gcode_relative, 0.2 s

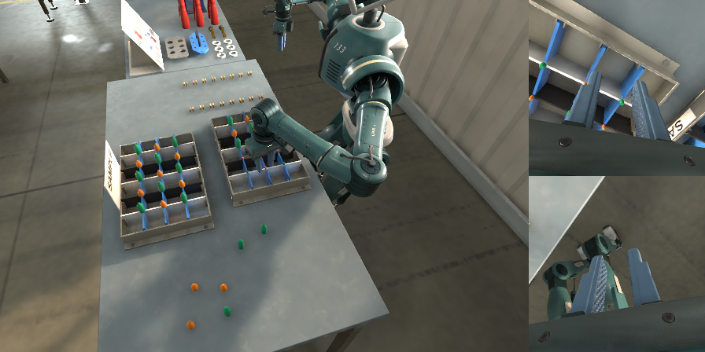R 267 -358 171, 0 0 -100, -38 -93 0, 24. L 370 336 147, 0 0 -100, 86 51 0, 32. Base. Camera 398 1015 898, -3 -65 -76, -100 4 0

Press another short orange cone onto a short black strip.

T2 G91 G1 X-21.4 Y39.4 Z-0.1 A0.4 B-0.2 C3.5 S31.8
